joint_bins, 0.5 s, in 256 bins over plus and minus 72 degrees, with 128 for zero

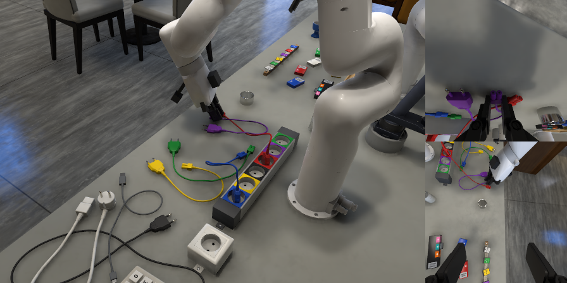R joints 28 -18 -1 135 34 44 -94, 441 -66 279, 15 52 -84, 97 9 23, 89. L joints 16 22 -11 124 21 61 17, 432 239 31, -42 -21 -88, 44 -90 0, 17. Camera -61 905 627, 45 -61 -65, -78 -63 4

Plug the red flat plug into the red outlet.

128 128 128 128 128 128 128 255 128 128 128 128 128 128 128 92
